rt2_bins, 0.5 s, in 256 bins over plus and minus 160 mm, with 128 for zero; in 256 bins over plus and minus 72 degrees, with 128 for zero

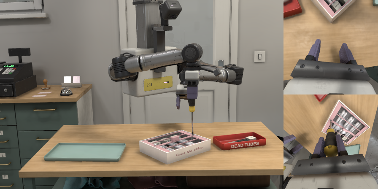R 652 -236 219, 0 0 -100, 70 -71 0, 31. L 483 -132 126, 42 -49 -76, -76 -65 0, 56. Base. Camera 1675 -1148 496, -82 53 -19, 55 84 -3

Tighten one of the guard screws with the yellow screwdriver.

0 129 128 128 128 128 30 197 128 128 128 128 128 128 104 128 128 128
